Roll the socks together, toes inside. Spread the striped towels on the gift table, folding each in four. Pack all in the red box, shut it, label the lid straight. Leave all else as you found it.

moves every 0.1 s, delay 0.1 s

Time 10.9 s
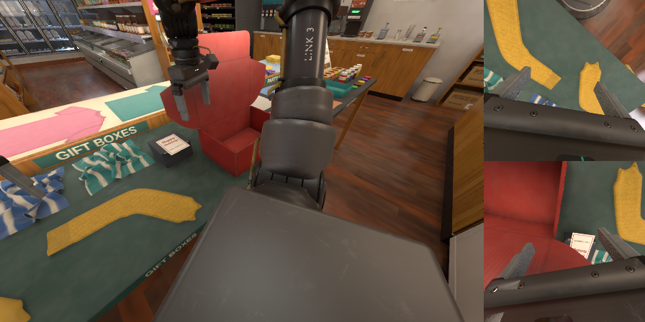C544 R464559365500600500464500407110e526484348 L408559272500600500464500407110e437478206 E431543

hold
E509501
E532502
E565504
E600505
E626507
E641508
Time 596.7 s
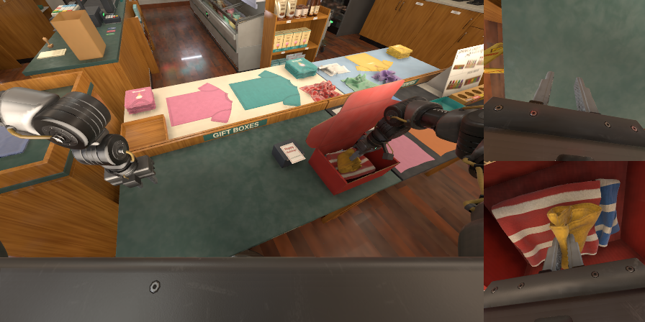C555 R633659361489599505406491467011e627560302 L419625310495599514594500534036e368530298 E500554

R511516504499501505500
R508511503499500503500
hold
hold
R500500500
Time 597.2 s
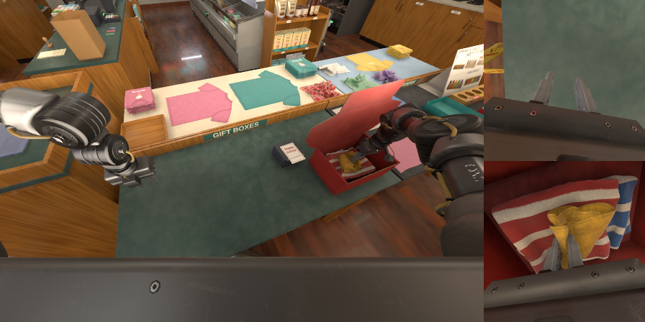C555 R637665362482598503407484468011e617571308 L419625310495599514594500534036e368530298 E500554

hold
hold
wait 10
R501500500501500499540
R503499501501500498500
R505499501501500496500
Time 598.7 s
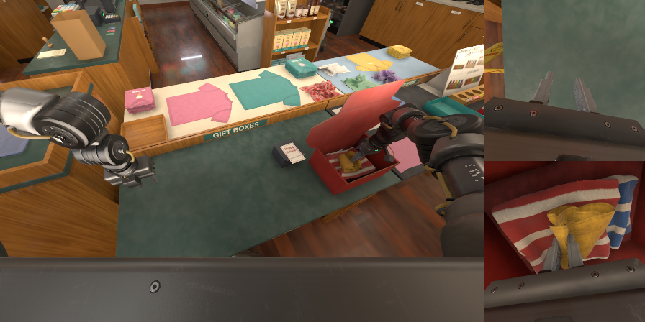C555 R637665362483598503407485468011e618570308 L419625310495599514594500534036e368530298 E500554

R506498502502500495500
R506498502502500494500
R506497503502500494500
R505498502501500496500
R504499501501500497500
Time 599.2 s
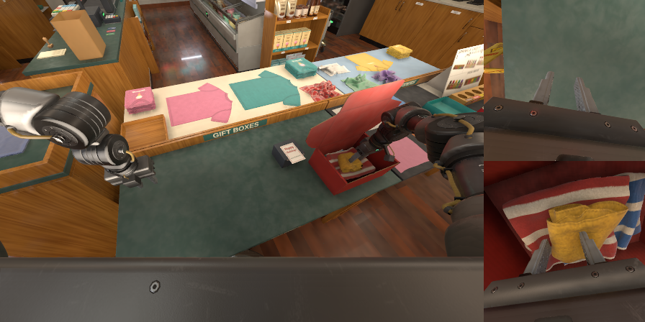C555 R640664364491599506406494467051e620568307 L419625310495599514594500534036e368530298 E500554

hold
hold
hold
hold
R500491500501500499500
R500481499501500497500
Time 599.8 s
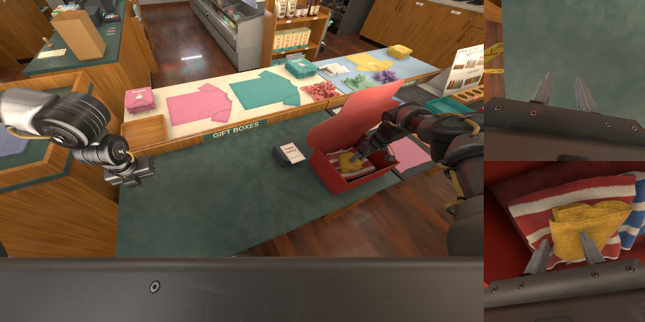C555 R641664364494600507406496467051e621567306 L419625310495599514594500534036e368530298 E500554

R500469498502500496500
R498463496502500496500
R497460494502500497500e520467483
R495462493502500498500e518469483
R493463489
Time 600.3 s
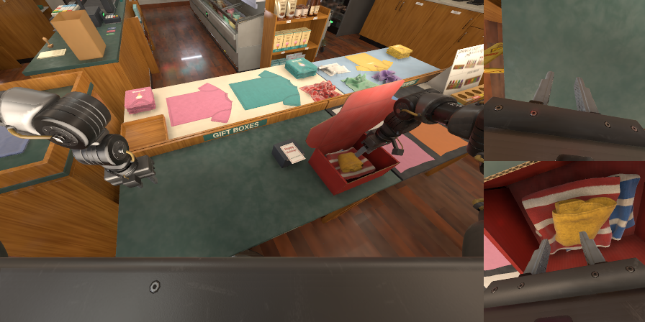C555 R640650363500599510406503467051e630555300 L419625310495599514594500534036e368531298 E500554

R491465484501500500500
R488465481502500500500
R487468478502500500500
R488474481502500500500
R491481486
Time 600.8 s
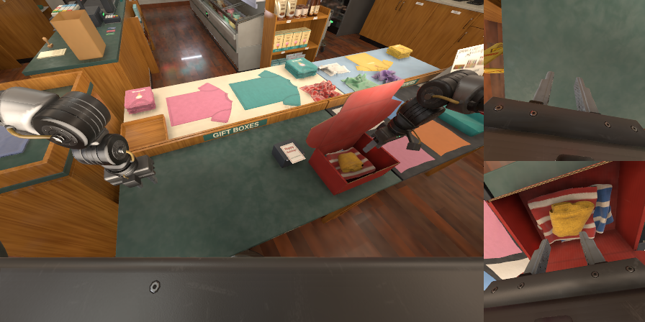C555 R635632355501599514406505467051e640543288 L419625310495599514594500534036e368530298 E500554

R495491493
hold
hold
R500500500
hold
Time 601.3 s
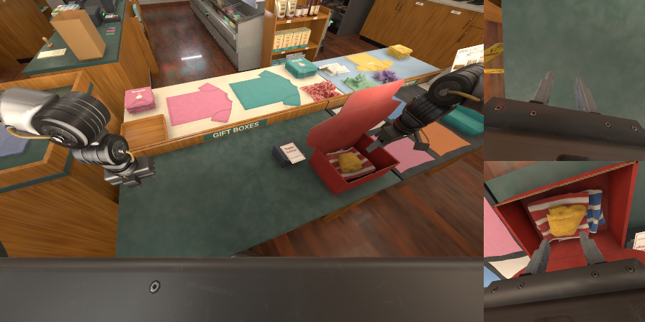C555 R633627351501599515406506468051e643541284 L419625310495599513594500534036e368530297 E500554

R500497499 L500497500
R500491500e500490499 L500491500e500491500
R500482500e500481499 L500483500e500483500
R500475500e500475499 L500475500e500476499
R500474499e501477499 L500475499e499476499
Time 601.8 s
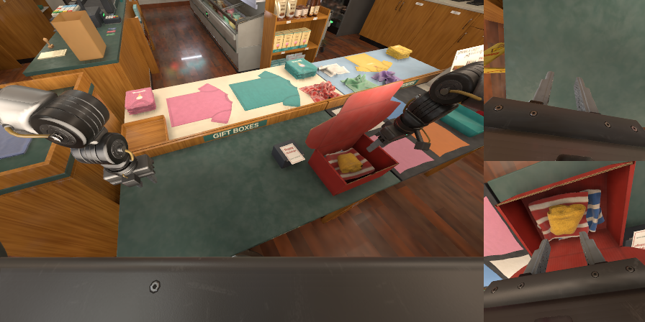C556 R633627351501599515406505467051e643539283 L419624310495599514594500534036e368529297 E500554

R500475500e501477499 L500475499e499476499
R500479500e500478500 L500479499e500479501
R500485500e500480501 L500485500e501483502
hold
hold
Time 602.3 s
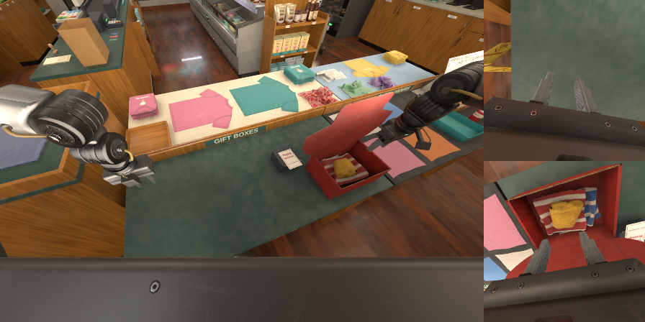C555 R633626351501599515406506467051e643540284 L419624310495599514594500534036e368530297 E500554

L500500500
hold
R500499500
R500499500500500500460
R496498498500497500460
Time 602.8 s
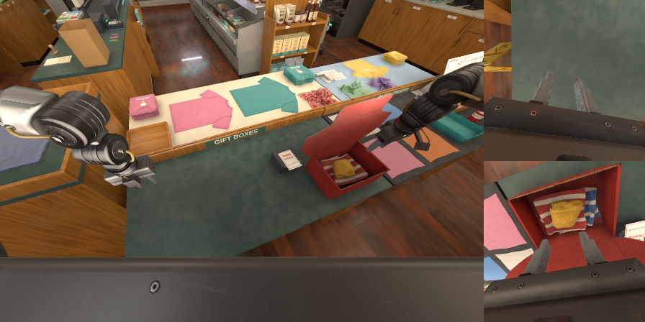C555 R633627351501599514406505467051e643540284 L419624310495599514594500534036e368530298 E500554

R491497495500492500460
R484495492499487500461
R479494489499483501500
R476493488498481501500
R476493487498480500500
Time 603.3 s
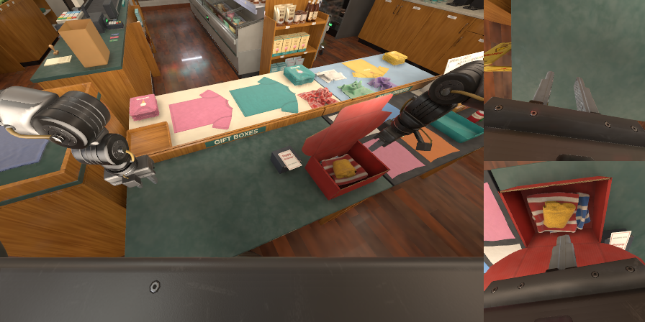C555 R627625348498599513413505450000e644539282 L419624310495599514594500534036e369530298 E500554

R476493488498479500500
R476493488498479500500
R476494488498480501500e497493503
R476494488498480501500e497492503
R476494489498480500500e496491504
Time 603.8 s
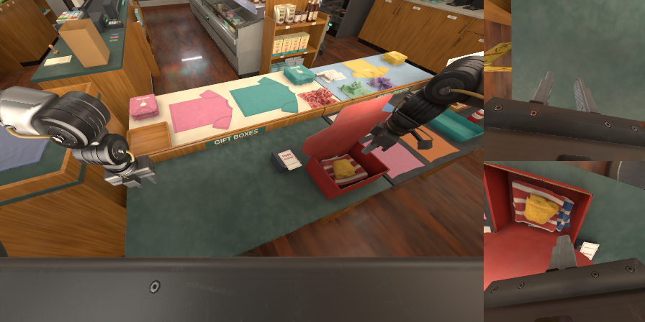C555 R615622341494599509436503423000e643537282 L419625310495599514594500534036e369530298 E500554

R476494490498480500500
R476494490498480500500
R477494491499479500500
R477495491500479500500
R477495492501480499500
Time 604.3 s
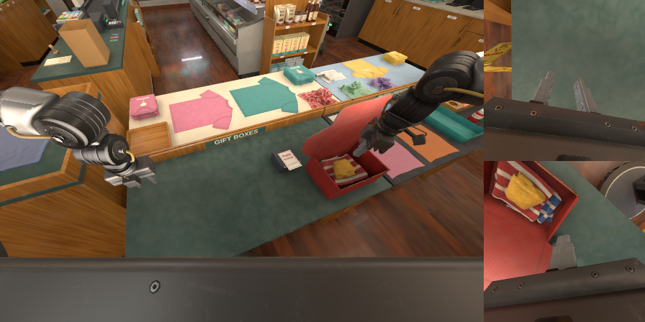C555 R603619337492600504467501406000e641534285 L419625310495599514594500534036e369530298 E500554

R476495492502480499500
R476495493502480499500
R476496493502480499500
R477495494502480498500
R477495494502480498500e490490510
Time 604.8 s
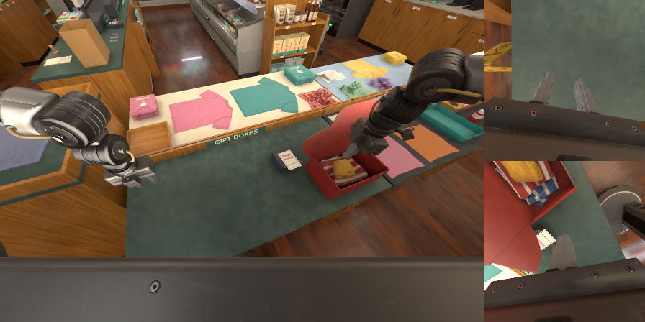C555 R591617333493600504501504400000e638531288 L419625310495599514594500534036e369530298 E500554

R477496494501480499500
R477496494501480499500
R477496494502480499500
R477496494502480499500
R478496494502480499500
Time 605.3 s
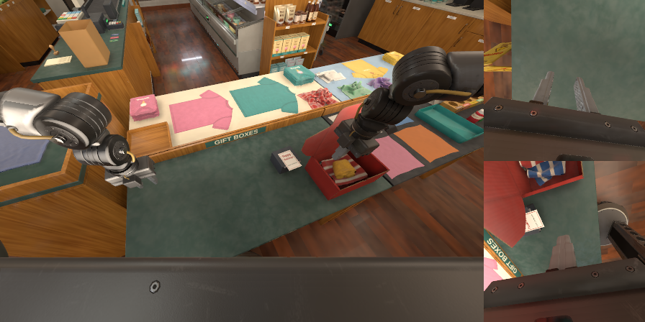C555 R580615330494600505535507407000e633528293 L419625310495599513594500534036e369531298 E500554

R478496494502479498500
R478496495502480498500
R478496496502480498500e483490512
R477497497503480497500
R478497498504481496500
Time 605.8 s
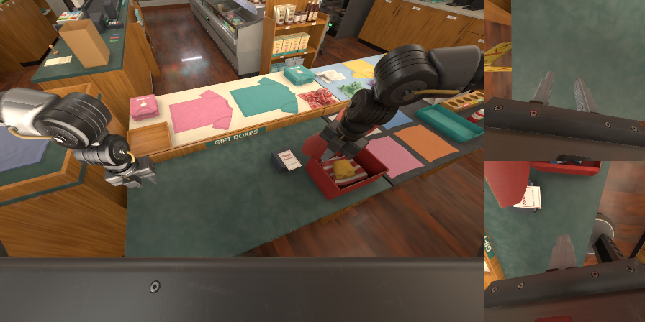C555 R569613328495600507566508425000e626525299 L419625310495599514594500534036e369531298 E500554

R478497499505481496500
R478496501505481496500
R477496502505480496500
R476497503504480496500
R476497504504481496500
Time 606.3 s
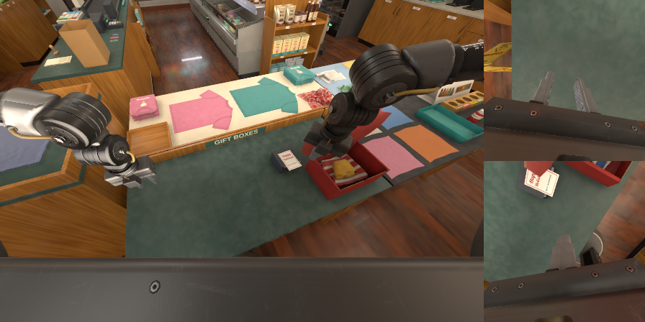C555 R558612328499599514587508452000e615521306 L419625310495599514594500534036e369531298 E500554

R476497505505481495500
R476497506505481495500e472490511
R476497506505480496500
R477497506505481496500
R480497505504484496500
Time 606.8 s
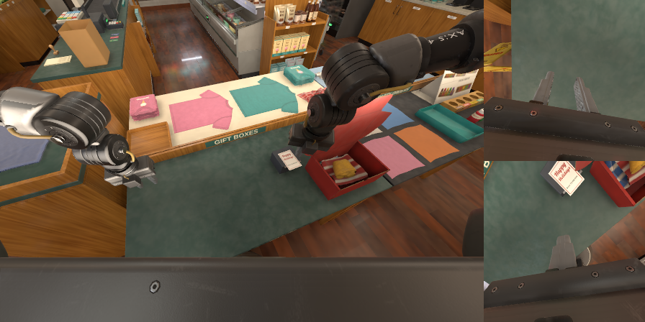C555 R546610331501598522599503483000e601517312 L419625310495599514594500534036e369530298 E500554

R485498504503488497500
R491499503502493499500
R497500501501497500500 L500500500
R500500500500499500500
hold
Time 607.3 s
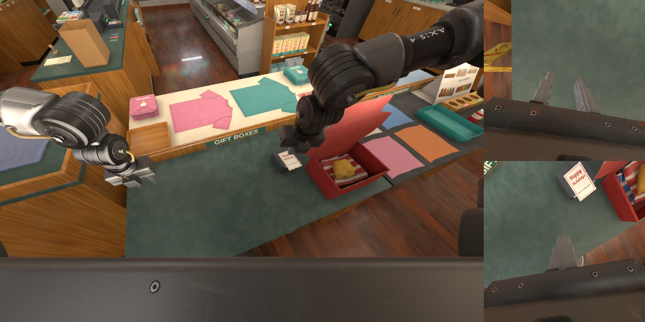C555 R541609332501597526600500498000e594516315 L419625310495599514594500534036e369530298 E500554

hold
hold
B500500504
B499500510
B498500518
B498500524
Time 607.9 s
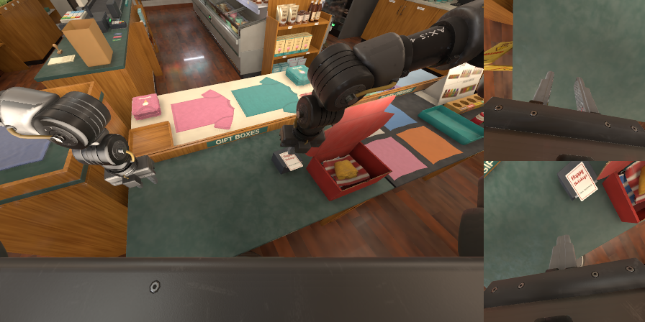C556 R540610332501597525600500499000e595516314 L419625310495599513594500534036e369530298 E500554

R498500499 B498500531
R498500500 L498500499 B497500537
B496500543
B496500548
B495500555
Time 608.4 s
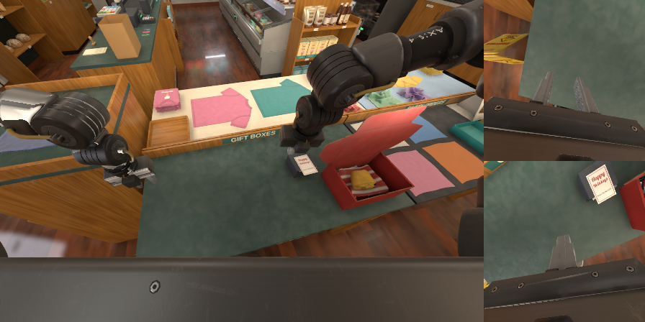C556 R540610332501597525600500499000e596516313 L419625310495599513594500534036e370530300 E500554

B495500559
B494500564
B494500569
R499500500 B494500573
B494500576
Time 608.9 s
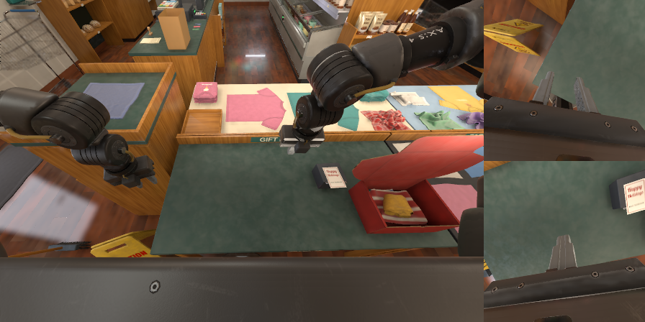C555 R540610332501597525600500499000e597516312 L419625310495599513594500534036e370530301 E500554

B493499580
L500499499 B493499583
R500499499 B493499585
B492499586
L500500499 B492499589
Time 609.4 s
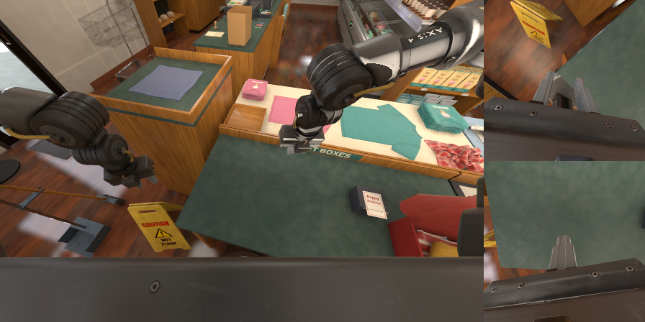C555 R540610332501597525600500499000e597516312 L419625310495599514594500534036e371530302 E500554

B492499589
B492499588
B492499589
B493499588
B493499588
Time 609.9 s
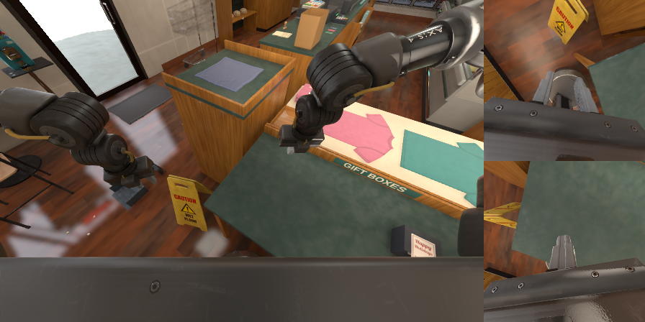C555 R540609332501597525600500498000e597516312 L419625310495599514594500534036e371530302 E500554

B493499585
B493499583
B493499580
B493499577
B494499574
